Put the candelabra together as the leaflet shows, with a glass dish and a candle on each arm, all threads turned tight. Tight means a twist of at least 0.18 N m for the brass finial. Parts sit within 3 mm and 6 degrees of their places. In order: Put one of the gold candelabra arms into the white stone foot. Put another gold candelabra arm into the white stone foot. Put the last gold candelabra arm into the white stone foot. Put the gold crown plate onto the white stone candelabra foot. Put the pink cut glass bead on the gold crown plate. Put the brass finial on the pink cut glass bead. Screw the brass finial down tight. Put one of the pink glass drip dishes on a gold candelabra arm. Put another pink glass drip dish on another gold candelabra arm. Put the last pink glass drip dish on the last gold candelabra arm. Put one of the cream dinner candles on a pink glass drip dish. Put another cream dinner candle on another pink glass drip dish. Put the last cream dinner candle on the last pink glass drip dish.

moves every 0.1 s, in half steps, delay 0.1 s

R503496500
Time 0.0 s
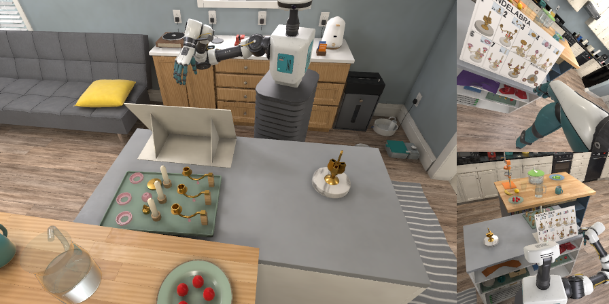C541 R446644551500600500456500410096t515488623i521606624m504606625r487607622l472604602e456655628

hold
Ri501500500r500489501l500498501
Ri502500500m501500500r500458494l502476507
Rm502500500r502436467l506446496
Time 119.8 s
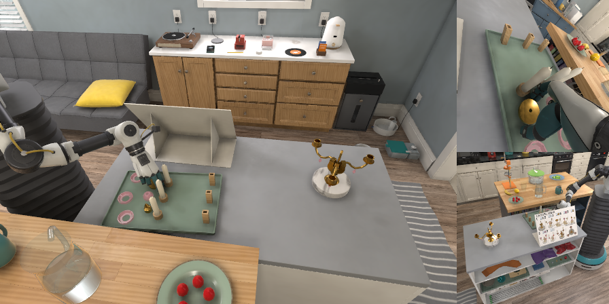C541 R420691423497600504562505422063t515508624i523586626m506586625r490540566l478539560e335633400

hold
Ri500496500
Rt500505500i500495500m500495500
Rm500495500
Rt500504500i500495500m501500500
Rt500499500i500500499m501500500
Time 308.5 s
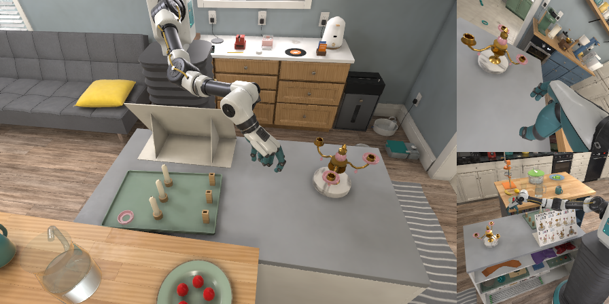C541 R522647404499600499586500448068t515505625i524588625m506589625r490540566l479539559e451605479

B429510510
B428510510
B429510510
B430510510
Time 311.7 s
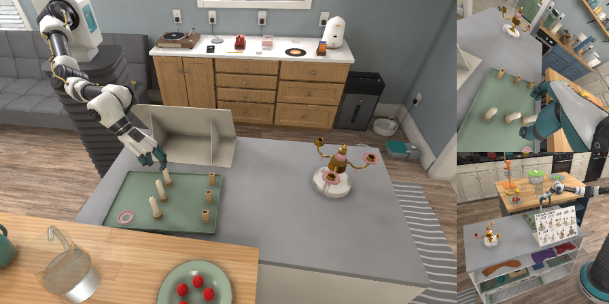C541 R430647403500600499591500460068t515505625i524588625m506589625r490540566l479539559e350605469

B478465505
B478465505
B479467504
B481468504
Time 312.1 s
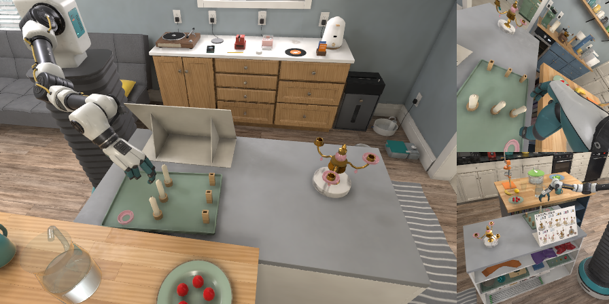C541 R424647390500600499592500461068t515505625i524588625m506589625r490540566l479539559e343605454

B482471504
B483473504
B485476503
B487478503
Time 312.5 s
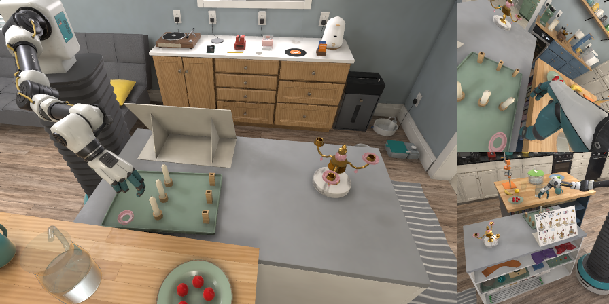C541 R418647378500600499593500462068t515505625i524588625m506589625r490540566l479539559e337605441

B488481503
B490485502
B492488502
B495492501
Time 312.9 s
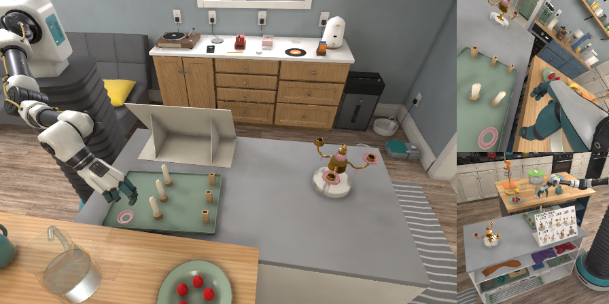C541 R415647371500600499593500463068t515505625i524588625m506589625r490540566l479539559e333605433

B497496501
hold
hold
hold
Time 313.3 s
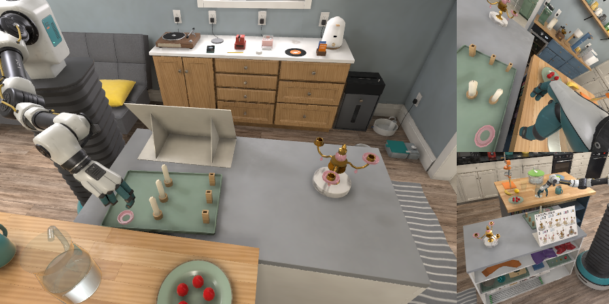C541 R414647368500600499593500463068t515505625i524588625m506589625r490540566l479539559e332605431

hold
hold
R490510510i500498501m500499500
R485526518t500505500i500496501m500497500r500500499l500500499
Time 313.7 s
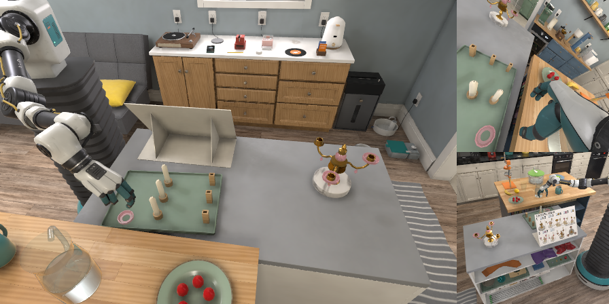C541 R414647369500600499593500463068t515505625i524588625m506589625r490540566l479539559e332605431

R478546526t500501500i500498500m500499500r500500501l501500500
R475558531t500506500i500497500m500497500r500500499l500500499
R469572537t500498500i500502500m500501500r500500501l500500501
R466578540
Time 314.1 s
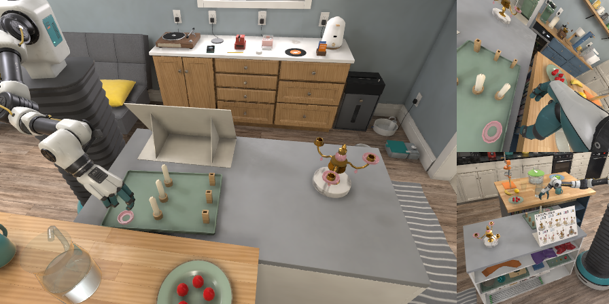C541 R412654372500600499593500463064t515507625i524585626m506587625r490540566l479539559e323609429

R466582540501500499500
R468580538
R473576533
R480564526
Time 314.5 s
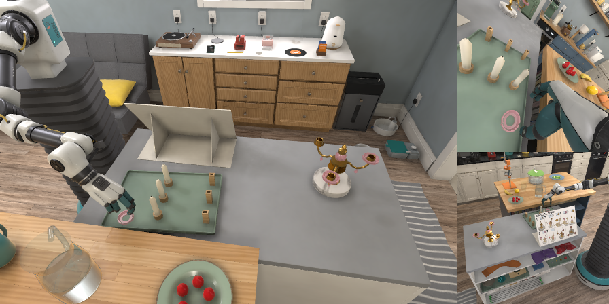C541 R405673380500600499593500463066t515506625i524587626m506587625r490540566l479539560e312614428

R489548517
R494532509
R499516504
hold
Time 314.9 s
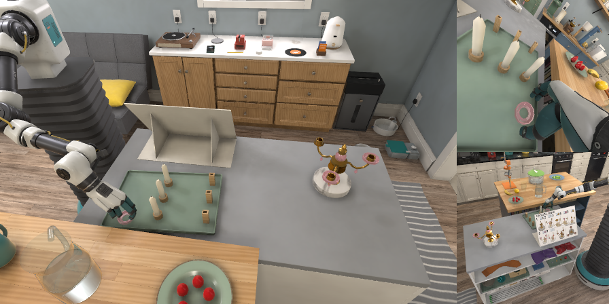C541 R402684383500600500593500463066t515506625i524587626m506587625r490540566l479539560e311619432

hold
hold
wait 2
R500494500
hold
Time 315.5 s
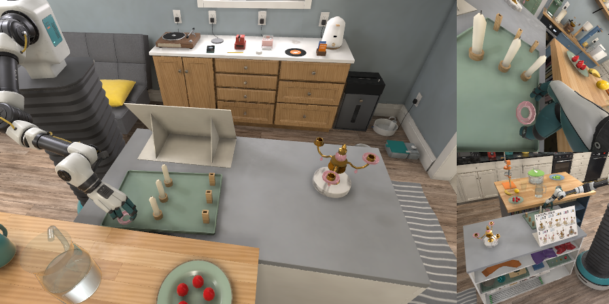C541 R402685383500600500593500463066t515506625i524587626m506587625r490540566l479539560e311620432

R499496501
hold
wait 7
R500508503
R500520503
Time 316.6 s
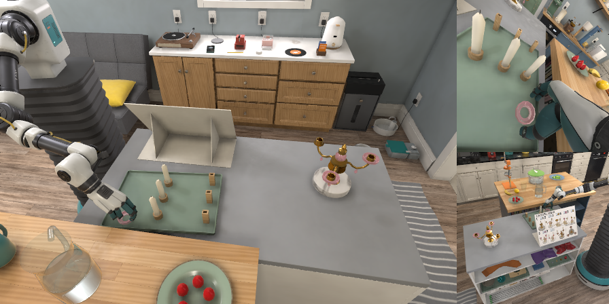C541 R402685382500600500593500463066t515506625i524587626m506587625r490540566l479539560e311620432

R499524504
R499520504
R499510504500500500500
hold
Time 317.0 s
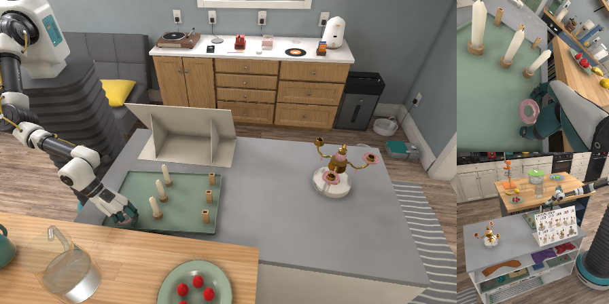C541 R402690382500600500593500463066t515506625i524587626m506587625r490540566l479539560e314622435

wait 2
Rt500503500i500497500m500495500
hold
Ri500497500m500495500
Rt500503500i500496500m500495500
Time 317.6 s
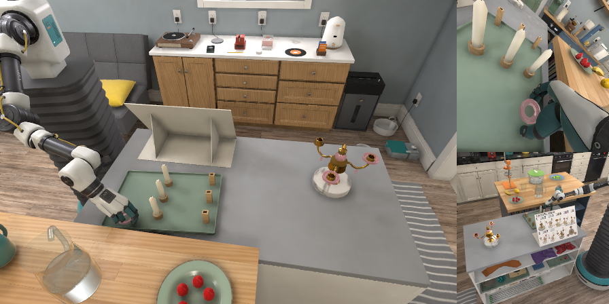C541 R402691383500600500593500463061t515508625i524585626m506583625r490540566l479539560e314623435

Rt500503500i500496500m500495500
Ri500496500m500495500
Rt500503500i500496500m500495500
Rt500503500i500495500m500495500
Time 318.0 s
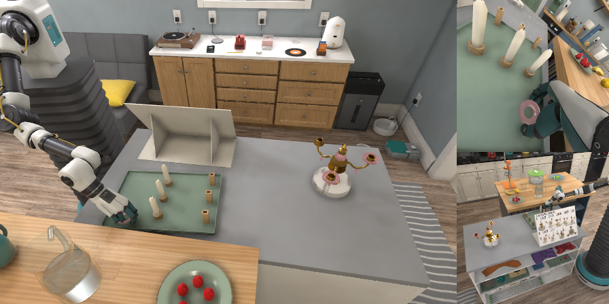C541 R402691383500600500593500463054t515511625i524581626m506578626r490540566l479539560e314623435

Rt500499500i500495500m501500500
Ri500494500
Rt500501499i500499499m500498499
Rt500510499i500497499m500494499r500500499l500500499
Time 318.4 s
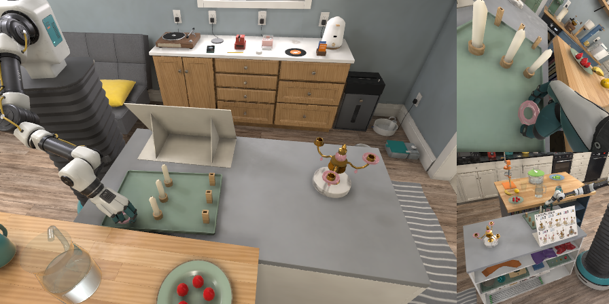C541 R402691383500600500593500463052t515509625i524575626m507577626r490540566l479539560e314623435

Rt501519498i499494499m499491498r500500497l501500497
Rt501522497i499490498m500490497
Rr500500497
Rt501521497i499489498m500488497r500500497l501500497
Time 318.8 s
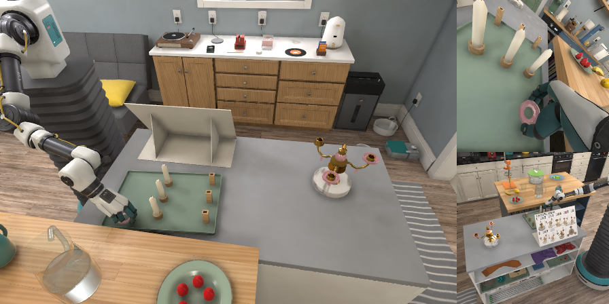C541 R402691383500600500593500463048t516512624i524576625m506576625r490540564l479539557e314623435

Rr500500497
Rt501522497r500500497
Rr500500497l500500498
R500492503
R499474501
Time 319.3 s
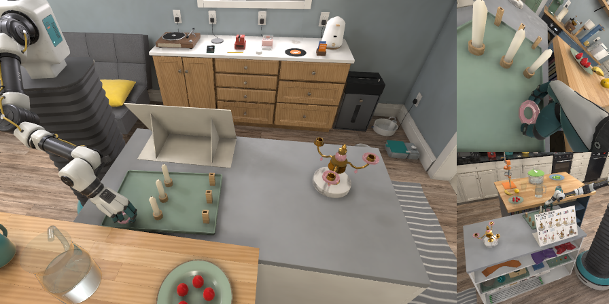C541 R402691383500600500593500463048t516512624i524575625m507575625r491540560l479539554e314623435

R500452500r499501498l500501498
R507430493500504500500
R515414484500508500500
R522400477500510500500
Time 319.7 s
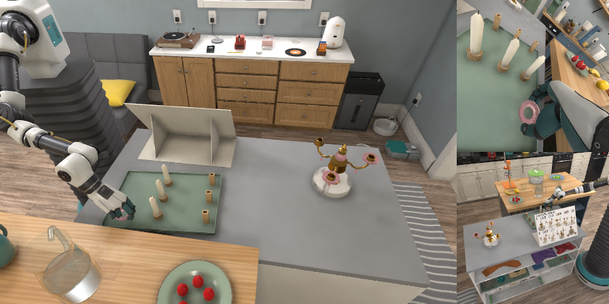C541 R403683382500600500593500462048t516512624i524575625m507575625r490540557l479540552e312619432

R527394473500512500500r500502499l500501499
R530390473500514500500
R527392473500514500500
R522402477500510500500
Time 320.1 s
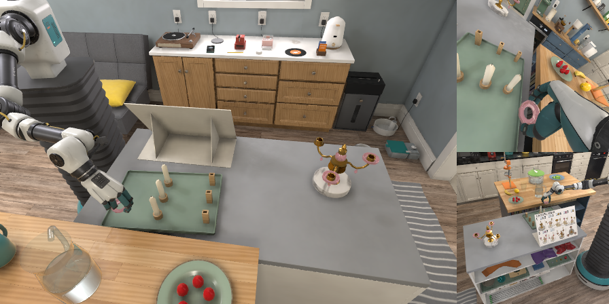C541 R408663376500600500589500455048t516512624i524575625m507575625r490542556l478541551e317611428

R520416480499508501500
R514438489499506501500
R510458493500506500500
R503476497
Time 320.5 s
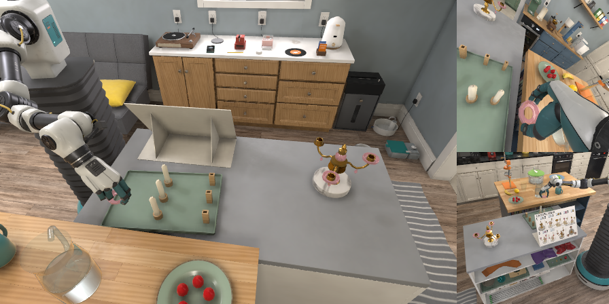C541 R413646372500600500586500449048t516512624i524575625m507575625r490542556l478541551e325607429

hold
hold
hold
B504504499
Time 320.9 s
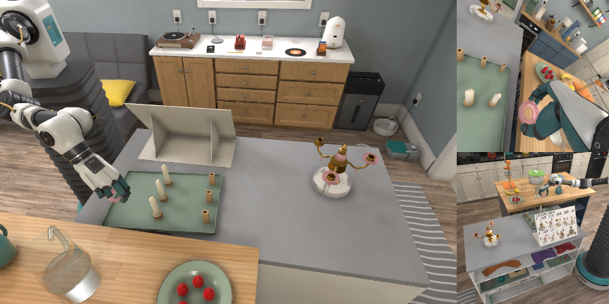C541 R414644371500600500585500448048t516512624i524575625m507575625r490542556l478541551e327606430

B512511498
B521519497
B529526496
B536533495
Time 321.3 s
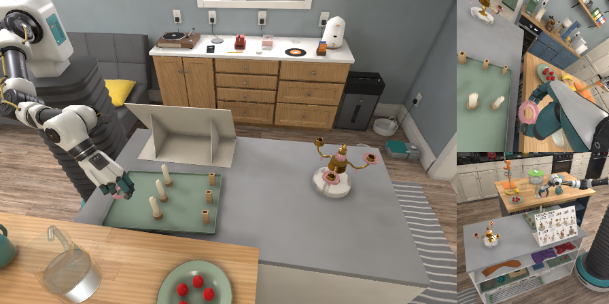C541 R416644374501600500585500447048t516512624i524575625m507575625r490542556l478541551e331606434

B541538495
B544541494
B547543493
B548543493
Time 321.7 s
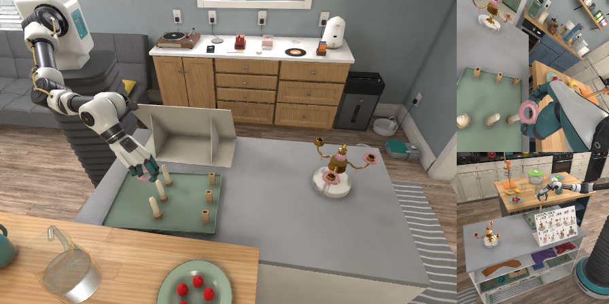C541 R431644390500600500584500446048t516512624i524575625m507575625r490542556l478541551e345607450

B546542494
B543539494
B538535495
B533530495
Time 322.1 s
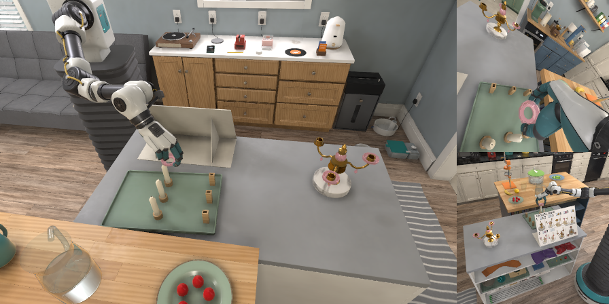C541 R446644406500600500583500444048t516512624i524575625m507575625r490542556l478541551e362606468

B526523496
B517515497
B508508499
B503502500
